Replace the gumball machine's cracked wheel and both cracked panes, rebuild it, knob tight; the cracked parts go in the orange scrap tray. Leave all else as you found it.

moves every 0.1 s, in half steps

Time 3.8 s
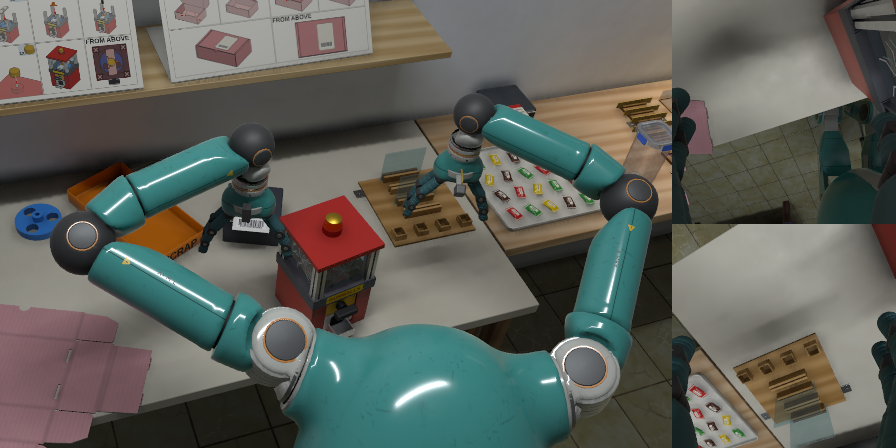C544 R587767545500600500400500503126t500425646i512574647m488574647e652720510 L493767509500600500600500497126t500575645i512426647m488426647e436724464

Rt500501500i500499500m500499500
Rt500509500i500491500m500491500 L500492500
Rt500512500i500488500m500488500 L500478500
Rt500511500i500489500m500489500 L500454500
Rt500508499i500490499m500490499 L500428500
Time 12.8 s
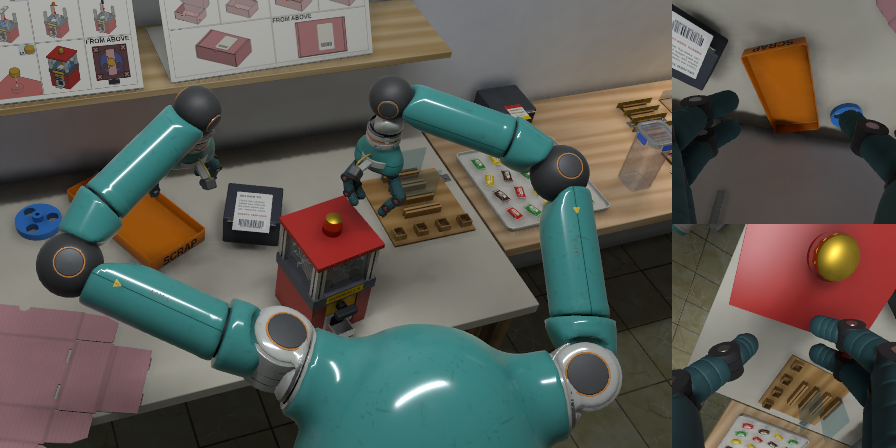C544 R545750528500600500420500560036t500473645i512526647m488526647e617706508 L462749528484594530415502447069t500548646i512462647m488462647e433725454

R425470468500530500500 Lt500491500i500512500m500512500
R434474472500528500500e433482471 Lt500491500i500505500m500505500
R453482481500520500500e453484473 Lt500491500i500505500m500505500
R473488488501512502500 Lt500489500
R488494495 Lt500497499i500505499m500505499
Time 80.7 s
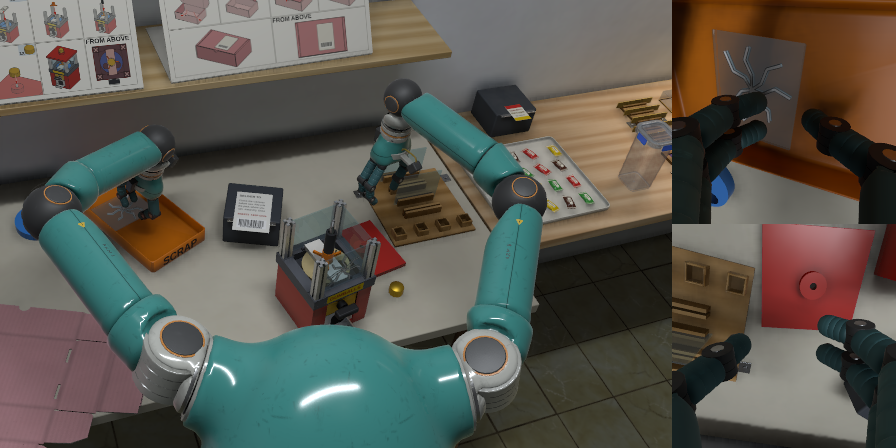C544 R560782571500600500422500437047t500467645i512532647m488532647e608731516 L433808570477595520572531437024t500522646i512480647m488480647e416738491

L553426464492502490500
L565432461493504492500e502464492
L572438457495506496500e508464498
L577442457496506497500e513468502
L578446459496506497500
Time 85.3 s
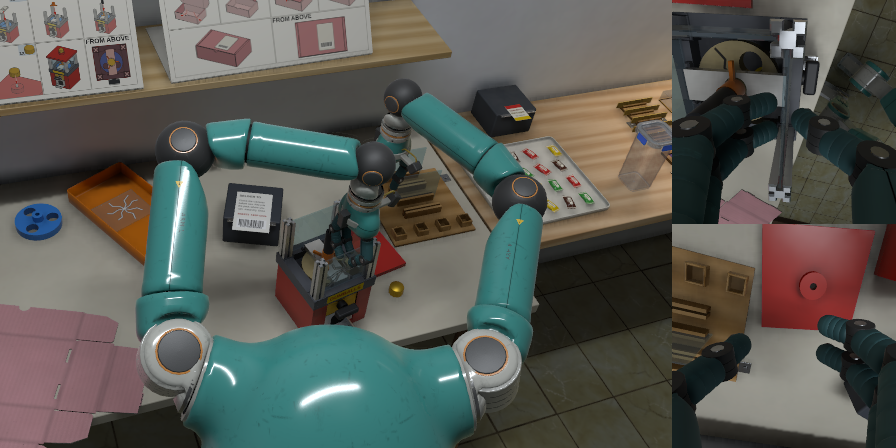C544 R560782571500600500422500437047t500467645i512532647m488532647e608731516 L540769511496600506554507416007t500513646i512488647m488489647e467711506

Lt500495500i500505500m500506500
Lt500495500i500505500m500505500
Lt500499500i500506500m500501500
Lt500494497i500504498m500506497
Lt500489494i500508496m500510495
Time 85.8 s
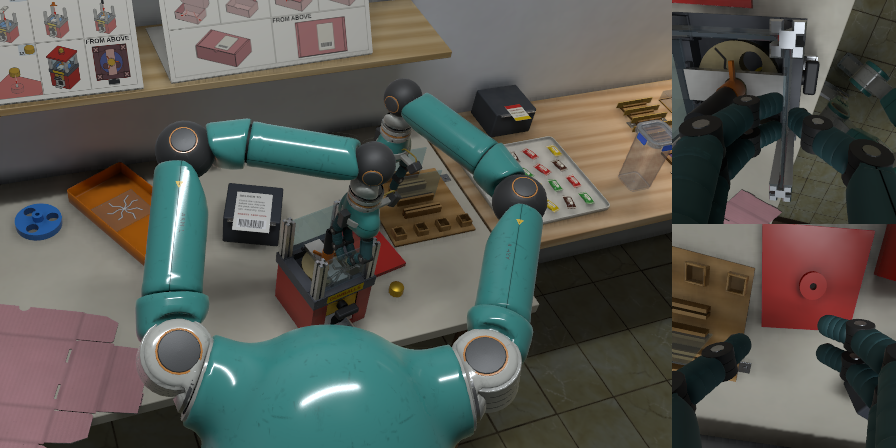C544 R560782571500600500422500437047t500467645i512532647m488532647e608731516 L540769511496600506554507416000t500510646i512493647m488493647e467711506

Lt500483491i500510494m500513493
Lt500485492
Lt500484492i500511495m500513494
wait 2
L500486500
L500472500
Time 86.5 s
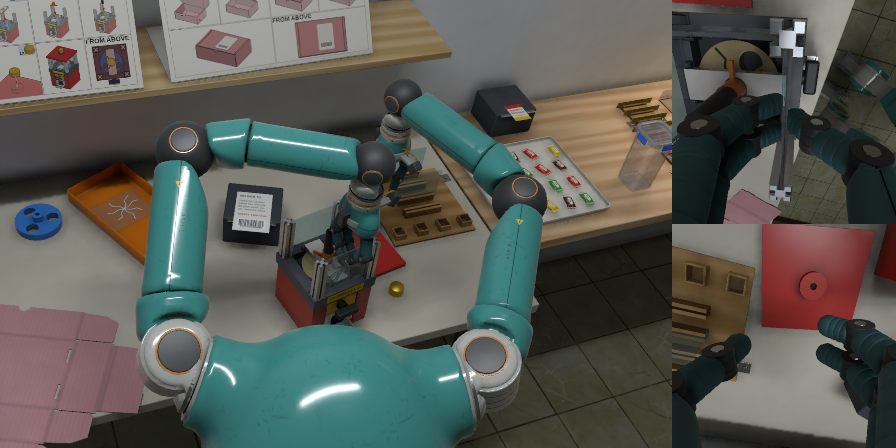C544 R560782571500600500422500437047t500467645i512532647m488532647e608731516 L540768511496600506554507416000t500508645i512493646m488494647e467711506

L500454500
L500440500
L500432500
L500432500
L502432499e507468480
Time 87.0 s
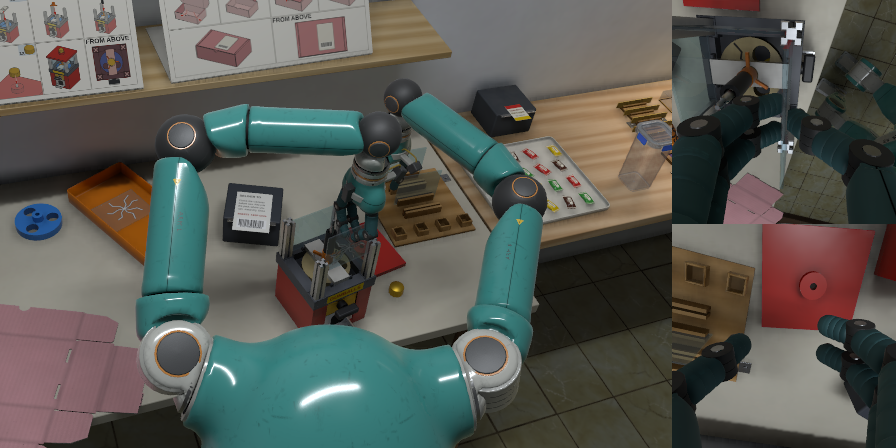C544 R560782571500600500422500437047t500467645i512532647m488532647e608731516 L540754511496600506554507416000t500508645i512493646m488494647e468705502

L497432504
L479436521504498503500
L457444542506496506500
L435460557509494509500
L425480562510494510500
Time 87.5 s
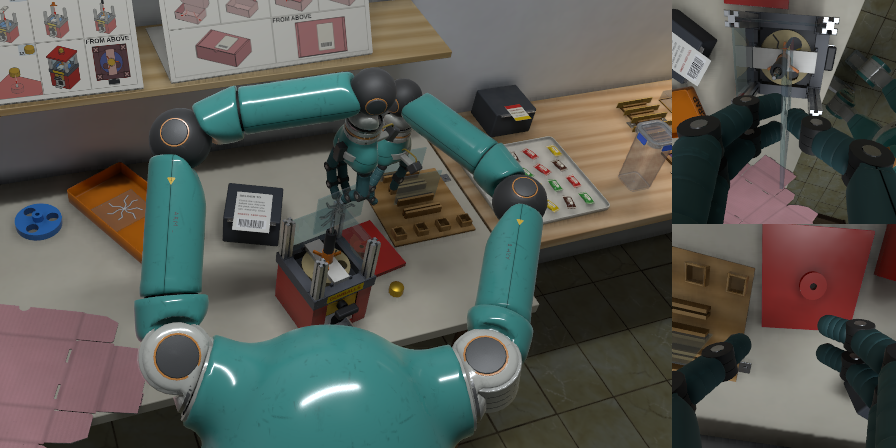C544 R560782571500600500422500437047t500467645i512532647m488532647e608731516 L531737519492599510556512418000t500508645i512493646m488494647e465699498

L417498560510494510500
L413512558510494510500e444508494
L412524551512494509500
L412530547512494509500
L413538546510496510500
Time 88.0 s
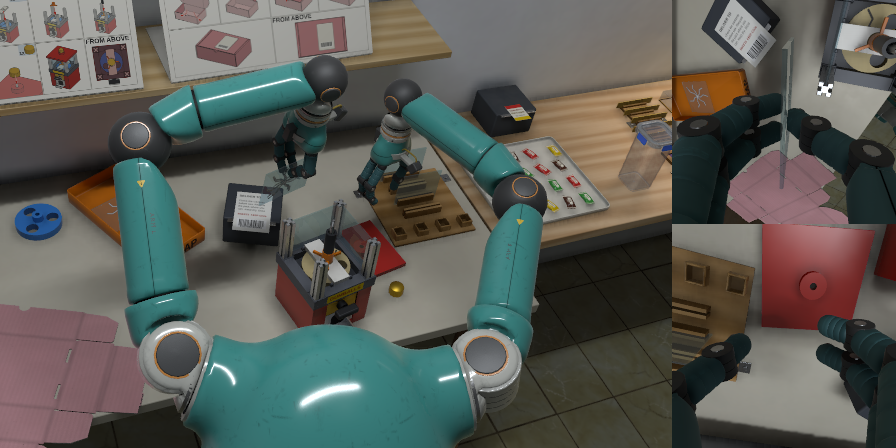C544 R560782571500600500422500437047t500467645i512532647m488532647e608731516 L510740533484597518558524423000t500508645i512493646m488494647e450703497

L414540543510494510500
L413544541509494509500
L415546540509494509500e444524485
L417548540512494509500e450522484
L417548540512494509500e451526486
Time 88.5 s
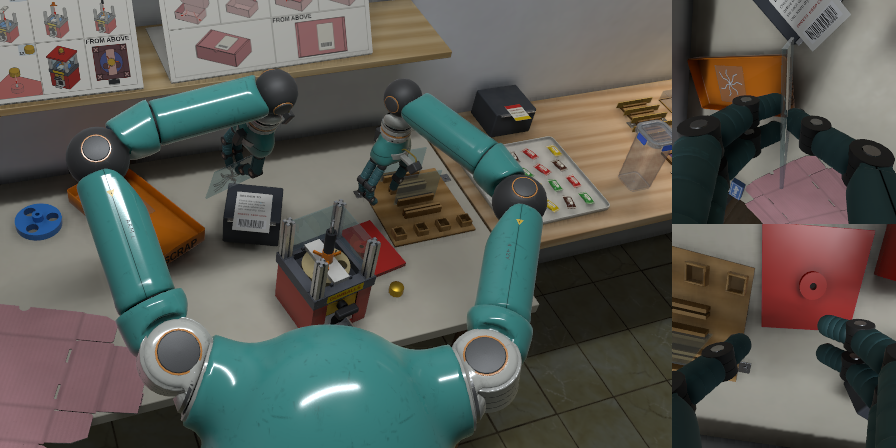C544 R560782571500600500422500437047t500467645i512532647m488532647e608731516 L484753547474593527560538430000t500508645i512493646m488494647e434710494

L416550538510494510500e453528485
L417552540510494510500e457528485
L418554539510496510500
L418554539512496509500
L418554539512494509500
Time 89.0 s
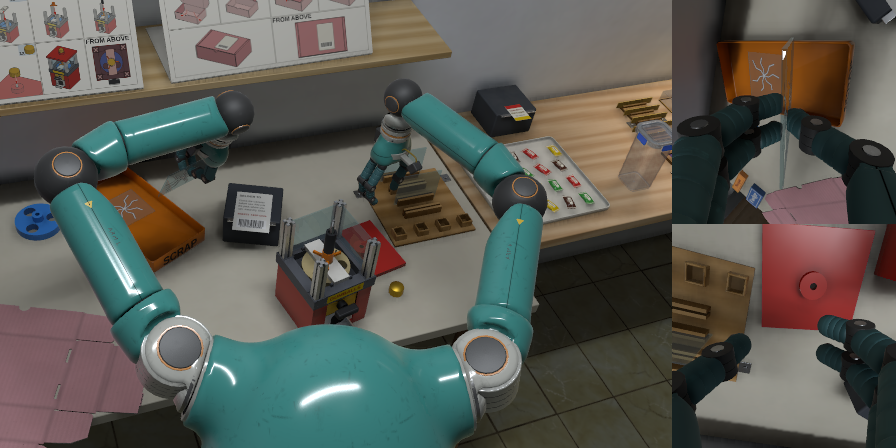C544 R560782571500600500422500437047t500467645i512532647m488532647e608731516 L461767558464587535559550437000t500508645i512493646m488494647e423718490

L419554540509494509500
L420554542509494509500
L420556542512494509500e483522494
L423556543512494509500
L426552544512494509500
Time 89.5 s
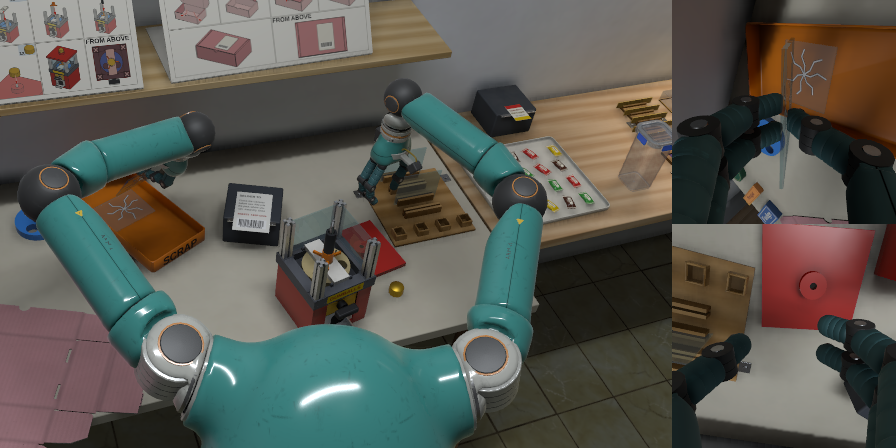C544 R560782571500600500422500437047t500467645i512532647m488532647e608731516 L438782569455579541558561446000t500508645i512493646m488494647e417726489

L429556542509496509500
L437558539509496509500
L456560532
L471560523
L481550515
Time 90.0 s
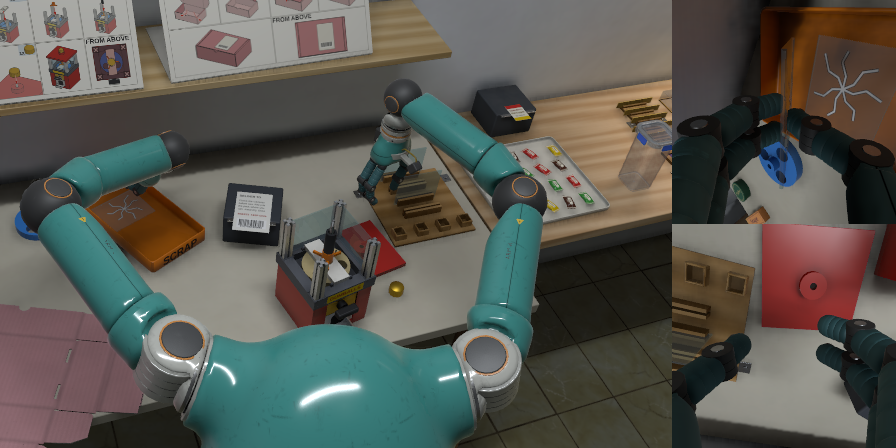C544 R560782571500600500422500437047t500467645i512532647m488532647e608731516 L424798579449574543556567451000t500508645i512493646m488494647e416735491

L490540510e507510508
L497528504e507504508
L500520500e502506503
L500510500e498508501
Le499502498
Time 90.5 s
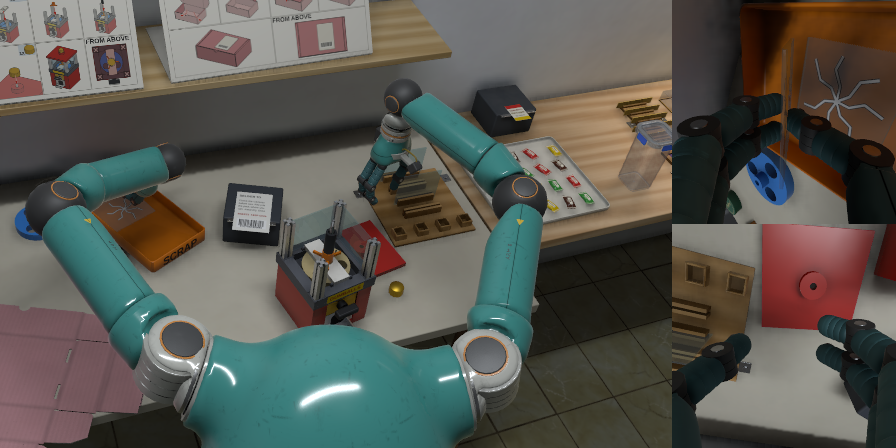C544 R560782571500600500422500437047t500467645i512532647m488532647e608731516 L422806580449574544556567452000t500508645i512493646m488494647e417738493

hold
hold
hold
hold
L500502500t500492497i500506498m500507498
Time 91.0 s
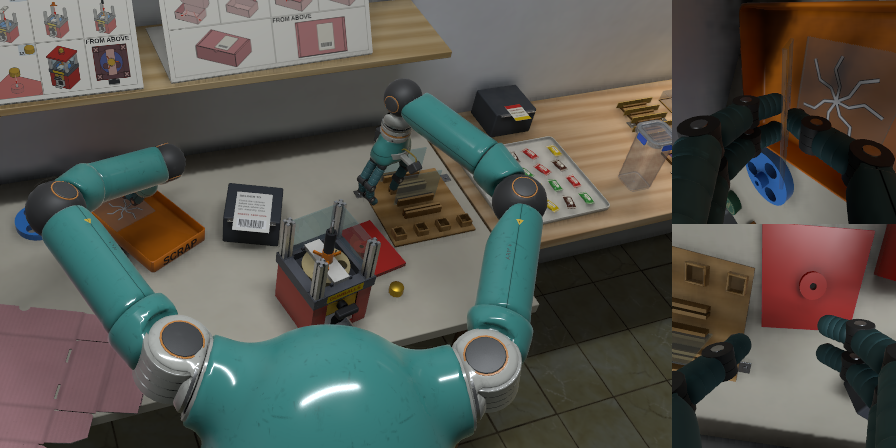C544 R560782571500600500422500437047t500467645i512532647m488532647e608731516 L422806580449574544556567452000t500508645i512493646m488494647e417737493

Lt500501500i500501500m500501500
Lt500502500i500499500m500499500
Lt500503500i500497500m500497500
Lt500503499i500496499m500496499
Lt500507500i500492500m500490500
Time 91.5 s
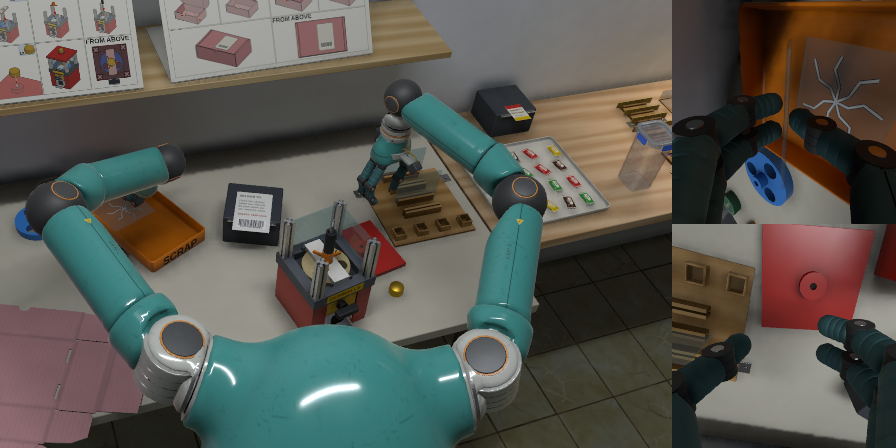C544 R560782571500600500422500437047t500467645i512532647m488532647e608731516 L422806580449574544556567452004t500512645i512491646m488491647e417738493

Lt500510500i500490500m500489500
R501498497t500507500i500493500m500493500 L502504499499500498500
R499490489t500512500i500488500m500487500 L503510496495500496500i500494500
R496478477500502500500t500512500i500488500 L503516494492500490500
R492464461498504501500t500511500i500488500m500488500 L502522492489500488500
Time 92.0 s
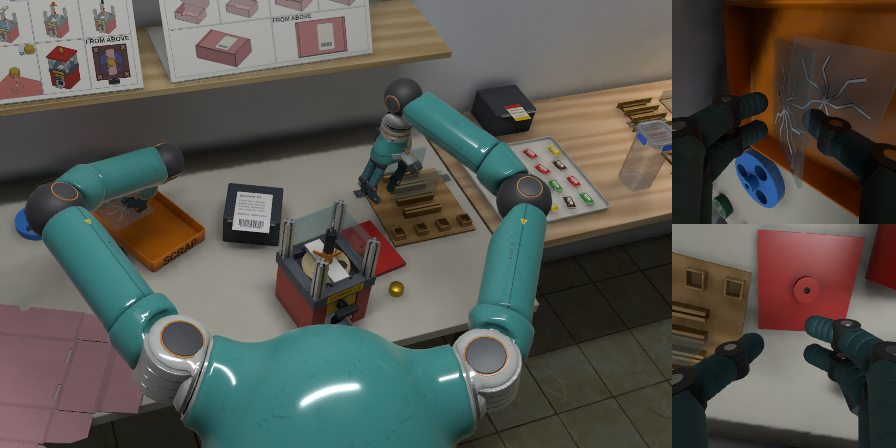C544 R559779568500600500422500438026t500478646i512521647m488521647e610729515 L423809579453579540560562449024t500522645i512480646m488481647e417738493

R489452447497504504500t500506498i500495498m500495498 L504526491487500484500
R486442434497504504500t500501500i500498500m500498500 L509528488486500483500
R487438427498506501500t500504499i500496499m500496499 L514522483485500481500
R482442423497506502500t500512496i500490497m500490497e521466479 L522510478482500480500
R476448420497506504500t500500501i500500501m500499500e516464480 L528496476481500478500
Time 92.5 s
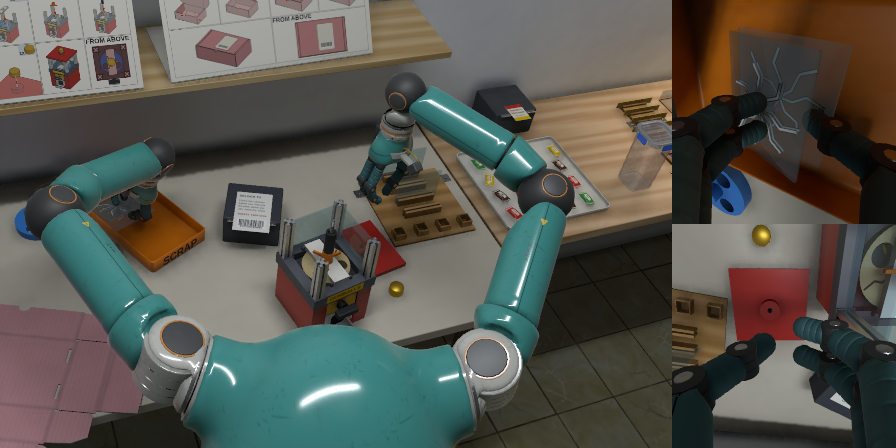C544 R554763548497600498419496442007t500488643i512512645m488512645e616722510 L427814574468591527569542441025t500522645i512480646m488480647e417740493

R473454419497506504500t500507497i500494498m500494498e511468483 L531480474485500481500
R471462420497504502500t500495503i500503502m500504502e506474485 L529464475487500484500
R473472426497504502500 L526448476489500488500t500499500
R475480438497504502500 L522446481492500490500
R483484457 L517458486494500494500
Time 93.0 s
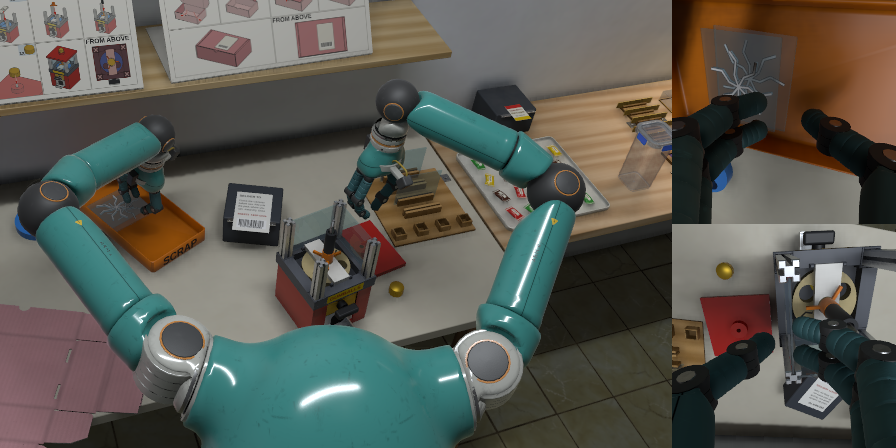C544 R548755530495600497417494445012t500485646i512514646m488514646e618715507 L434804568479596519573528437024t500521645i512480646m488480647e415735490

R489492476498502501500t500499500i500501500 L509476491
R495498491 L503490498499500498500
hold
hold
L500500500
R499504503
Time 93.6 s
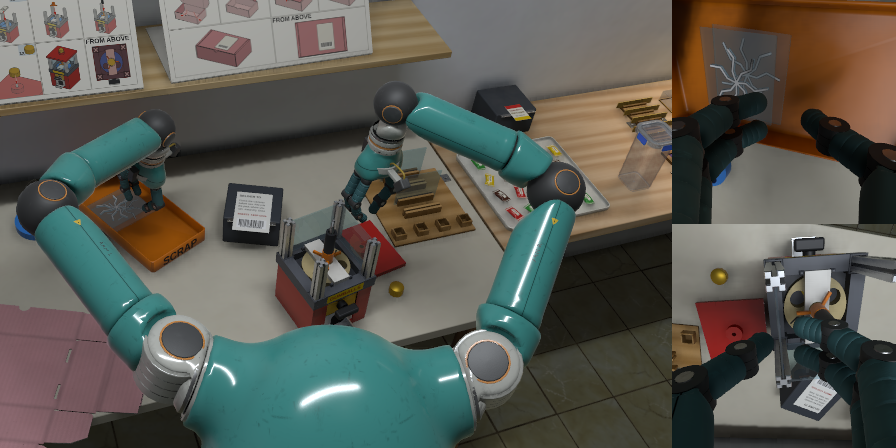C544 R546754527494600496416493446014t500484646i512515647m488515647e618714507 L435801567481597517573526437024t500521645i512480646m488480647e415734490

R497512504
R495524507500498500500
R492538511
R493548513500498500500
R496548509e504518507
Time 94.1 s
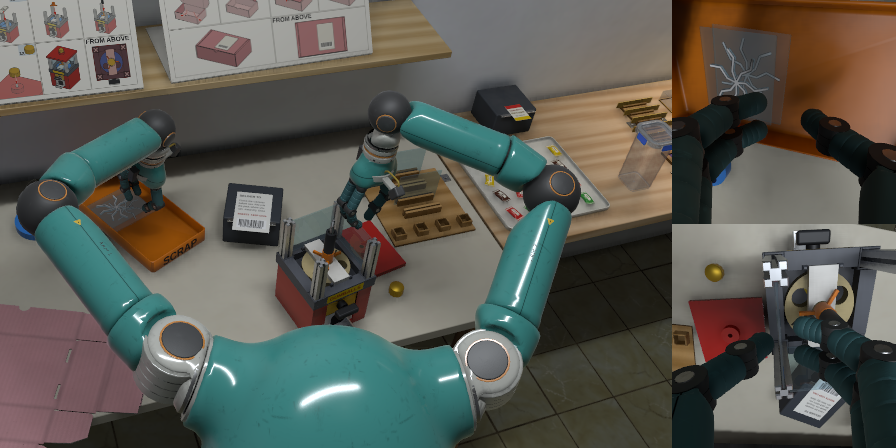C544 R545760529494600496417493445014t500484646i512515647m488515647e617718509 L435801567480597517573526437024t500521645i512480646m488480647e415734490

R499542503e506512503
R500530500
R500522500
hold
hold
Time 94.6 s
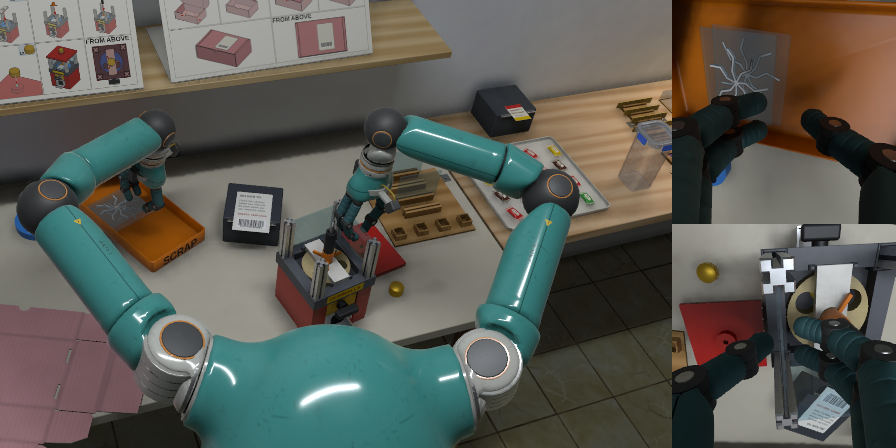C544 R545769530494600496417493445014t500484646i512515647m488515647e618721509 L435801567480597517573526437024t500521645i512480646m488480647e415734490

hold
Rt500505500i500495500m500495500
hold
Rt500505500i500495500m500495500
Rt500505500i500495500m500495500
Rt500505500i500495500m500495500
